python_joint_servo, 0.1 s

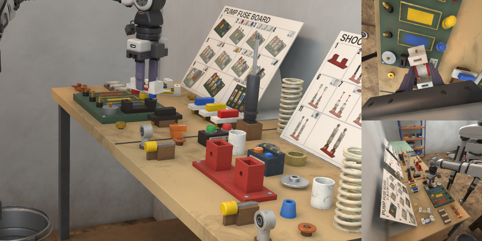R joints -25 106 88 118 75 84 6, 587 -245 858, 1 0 -100, 99 -15 1, 35. Torso joints 527. Base. Camera -719 -1090 1208, 84 47 -28, 50 -86 6
arm.servo_j([-0.437, 1.857, 1.541, 2.061, 1.309, 1.467, 0.107])
arm.gripper.move(0.035)
torso.move(0.527)
base.move(0.000, 0.000, 0.000)

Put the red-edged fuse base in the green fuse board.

arm.servo_j([-0.433, 1.859, 1.542, 2.058, 1.308, 1.469, 0.106])
arm.gripper.move(0.026)
base.move(0.000, 0.002, 0.008)
